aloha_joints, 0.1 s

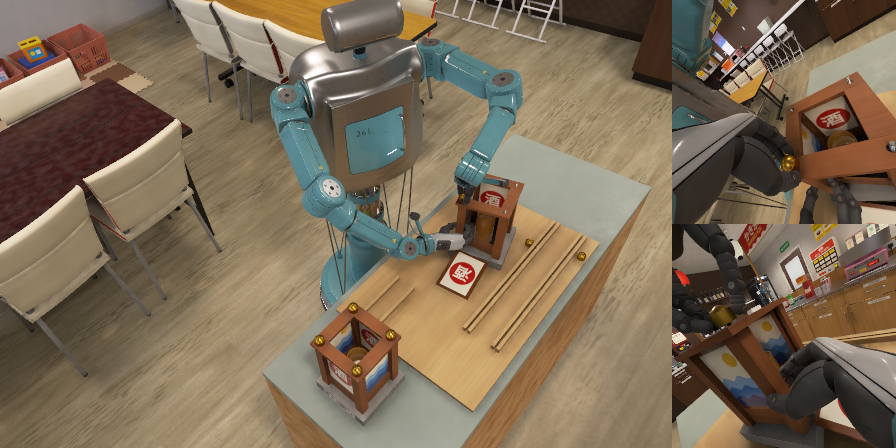R joints 73 9 -120 60 29 34 121, 433 121 931, -56 75 -34, 80 60 -1, 18, tips 16 30 124, 21 62 125, 5 64 125. L joints 100 14 -106 73 120 -109 -147, 428 127 1056, 0 -1 -100, 90 -44 0, 24, tips 15 -29 124, 24 -67 125, 6 -68 125. Torso joints 381. Base. Camera 1279 -565 2101, -65 22 -73, 42 90 -10
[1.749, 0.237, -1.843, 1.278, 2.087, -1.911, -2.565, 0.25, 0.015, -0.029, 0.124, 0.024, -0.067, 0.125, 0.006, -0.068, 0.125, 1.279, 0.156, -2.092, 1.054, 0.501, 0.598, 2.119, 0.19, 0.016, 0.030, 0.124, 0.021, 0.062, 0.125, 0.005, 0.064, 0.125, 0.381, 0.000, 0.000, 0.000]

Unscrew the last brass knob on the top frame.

[1.759, 0.212, -1.844, 1.348, 1.972, -1.952, -2.745, 0.20, 0.015, -0.031, 0.124, 0.024, -0.064, 0.125, 0.006, -0.066, 0.126, 1.282, 0.156, -2.093, 1.057, 0.502, 0.596, 2.121, 0.03, 0.019, 0.049, 0.117, 0.020, 0.050, 0.121, 0.005, 0.055, 0.122, 0.380, 0.000, 0.000, 0.000]
